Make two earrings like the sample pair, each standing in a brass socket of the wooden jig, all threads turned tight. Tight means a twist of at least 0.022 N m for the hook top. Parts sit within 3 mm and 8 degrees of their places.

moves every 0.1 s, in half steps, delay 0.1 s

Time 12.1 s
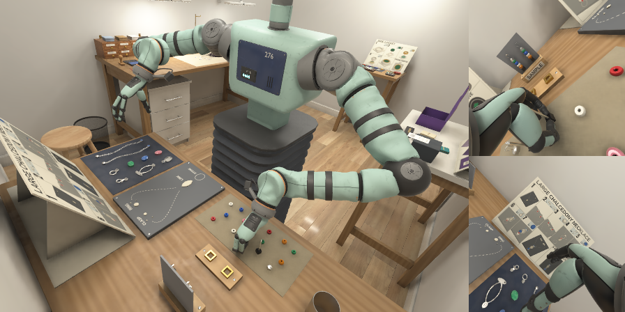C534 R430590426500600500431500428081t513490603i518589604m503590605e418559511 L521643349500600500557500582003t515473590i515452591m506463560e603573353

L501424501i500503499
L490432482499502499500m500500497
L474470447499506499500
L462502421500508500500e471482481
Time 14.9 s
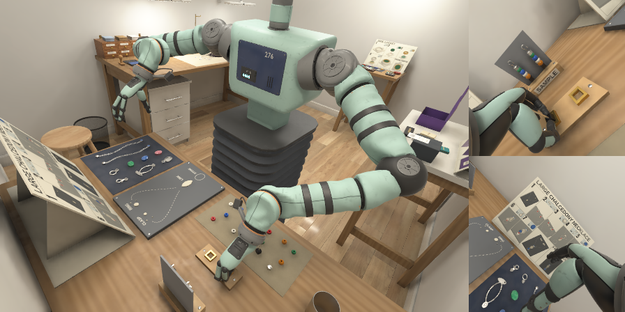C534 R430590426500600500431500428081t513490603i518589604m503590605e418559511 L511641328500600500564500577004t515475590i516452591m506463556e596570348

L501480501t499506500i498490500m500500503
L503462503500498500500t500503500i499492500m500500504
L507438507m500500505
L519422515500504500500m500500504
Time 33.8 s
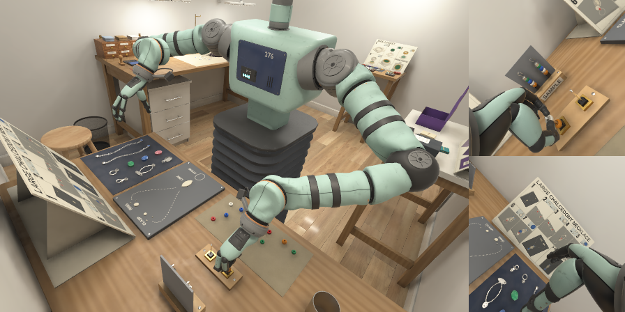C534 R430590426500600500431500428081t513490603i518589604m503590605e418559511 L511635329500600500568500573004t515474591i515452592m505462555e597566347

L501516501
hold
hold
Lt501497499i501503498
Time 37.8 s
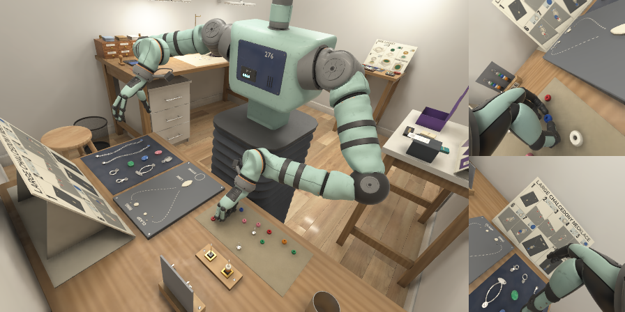C534 R430590426500600500431500428081t513490603i518589604m503590605e418559511 L509645375500600500568500574006t514475591i515447592m505463562e591588359

Lt500498500i501505500
Lt500502499i500501499
Lt500499498i500502498m500500499
Lt501498498i501503498m500500497
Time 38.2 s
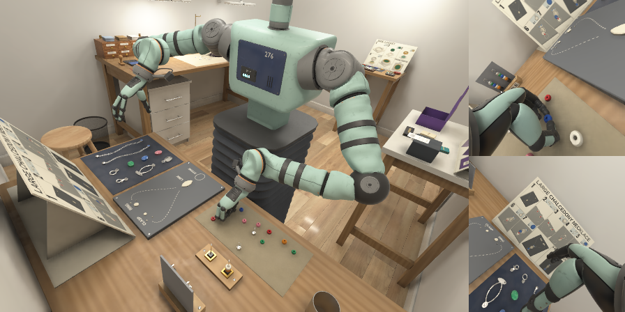C534 R430590426500600500431500428081t513490603i518589604m503590605e418559511 L509645375500600500568500574005t514475591i515451592m505463562e591588359

L501494501t501496499
L501480501m500500497
L501462496t500498500i500502500m500500497e498484484
L501446473e503464472
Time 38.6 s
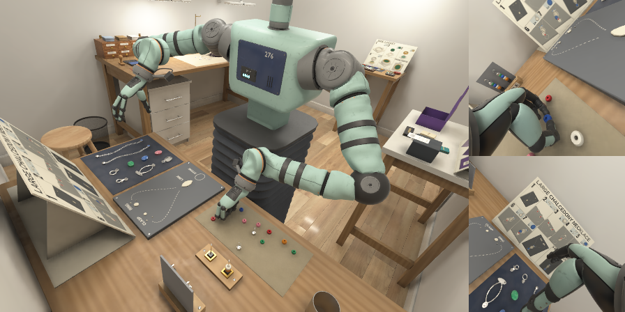C534 R430590426500600500431500428081t513490603i518589604m503590605e418559511 L509642375500600500568500574003t515473590i516451591m505463559e591587357

L504436445m500500498e512446462
L506444419e519432460
L506458402e524426464
L506466394500502500500
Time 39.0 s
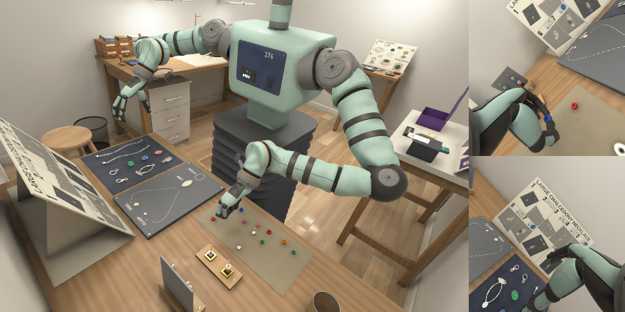C534 R430590426500600500431500428081t513490603i518589604m503590605e418559511 L510631361500600500568500574003t515474590i515451592m505463557e595573349

L506472394
L506480394
L505488401
L505500429
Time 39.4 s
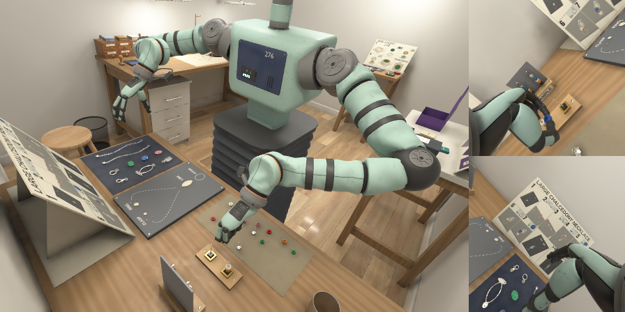C534 R430590426500600500431500428081t513490603i518589604m503590605e418559511 L510626340500600500568500573003t515474590i515451592m505463557e598563346

L504508459t500497499i500503499m500500501
L503506483
hold
hold
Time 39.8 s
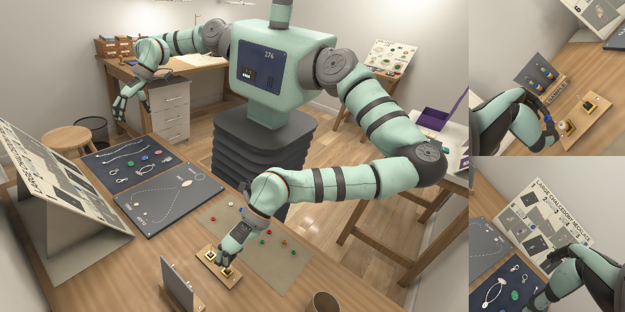C534 R430590426500600500431500428081t513490603i518589604m503590605e418559511 L511627329500600500569500573003t515473590i515451592m505463557e598561346

hold
L500504503
L499514504
L500520503
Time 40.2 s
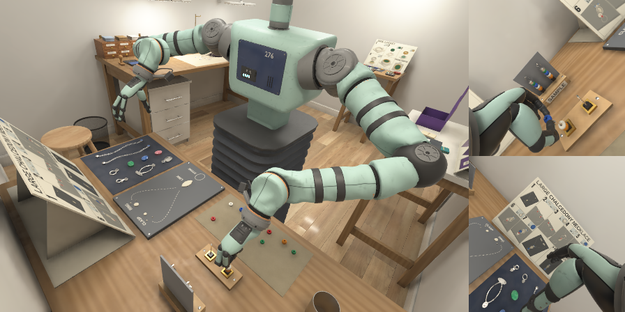C534 R430590426500600500431500428081t513490603i518589604m503590605e418558511 L511628329500600500568500573003t515473590i515451592m505463557e598561346

L503522503
L503524503
L501522501
L501512501
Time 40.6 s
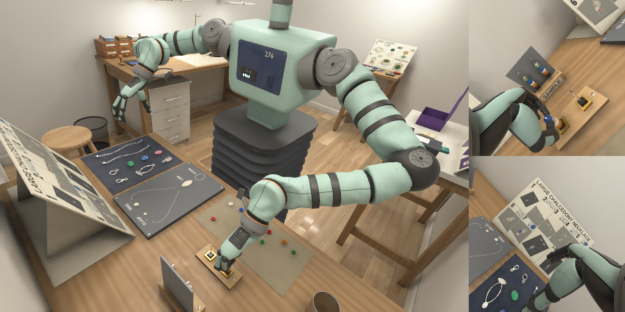C534 R430590426500600500431500428081t513490603i518589604m503590605e418558511 L511634329500600500568500573003t515473590i515451592m505463557e597566347

hold
hold
Lt500498500
L501498501500502500500t500499500i500501500
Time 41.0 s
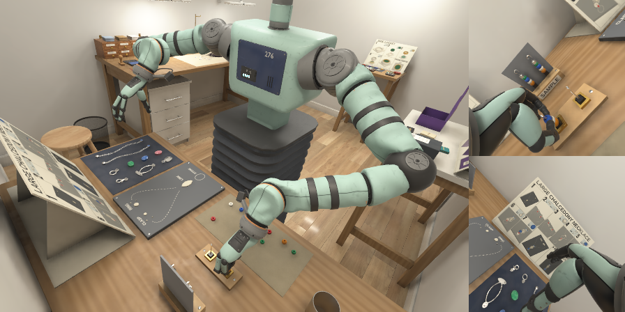C534 R430590426500600500431500428081t513490603i518589604m503590605e418558511 L511635329500600500568500573003t515473590i515451592m505463557e597566347

Lt500501500i500499500
Lt500501500i500498500
L500496500t500502500i500498500
L500492500t500503500i500497500
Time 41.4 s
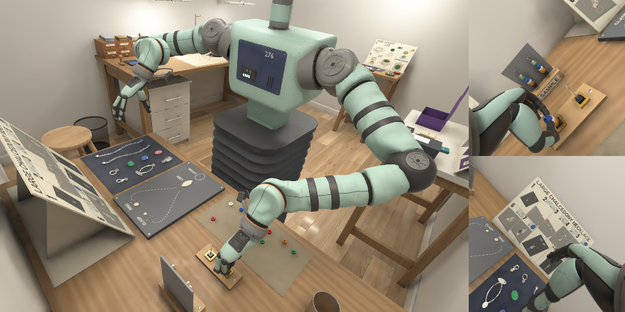C534 R430590426500600500431500428081t513490603i518589604m503590605e418559511 L511635329500600500569500572005t514475591i515450592m505463557e597566347

L500478503t500506501i499493500m500500501
L504464507t500504500i499493499m500500503
L526458525500506500500m500500504
L550462549500512500500t500500499e550456504
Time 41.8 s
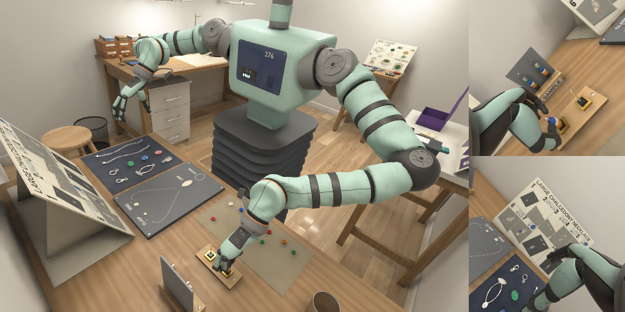C534 R430590426500600500431500428081t513490603i518589604m503590605e418558511 L511631329500600500569500572012t514479591i515444592m505463558e598564347

L566484567500518500500m500500502e558460512
L574512576500522500500
L576528577503524500500m500500501
L569534570503522500500
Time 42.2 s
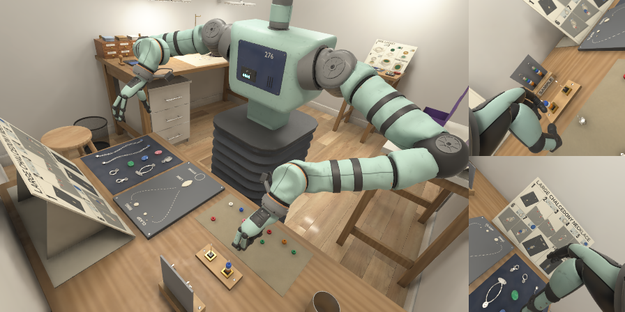C534 R430590426500600500431500428081t513490603i518589604m503590605e418559511 L524628342500600499578501563013t514479590i514442591m505463562e611556349

L549532548500514500500
L527528527500508500500
L510516513
hold
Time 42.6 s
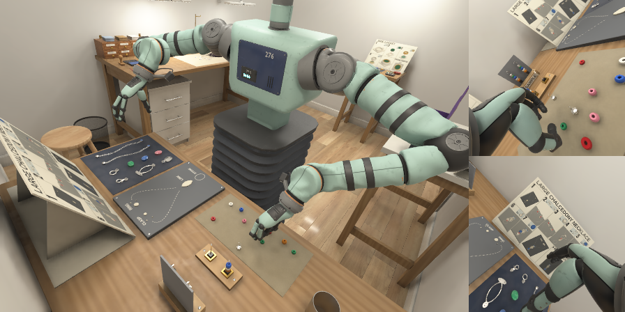C534 R430590426500600500431500428081t513490603i518589604m503590605e418559511 L535636353499600499585501553013t514479590i514442591m505463562e619556354

L501498501
hold
L501500501
L501516501
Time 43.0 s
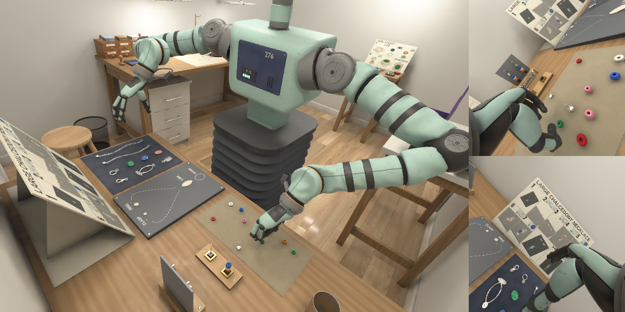C534 R430590426500600500431500428081t513490603i518589604m503590605e418559511 L535637353500600500585500553013t514479590i514442591m505463562e619556355

L501532501
L501534501
L501528501
L499516501
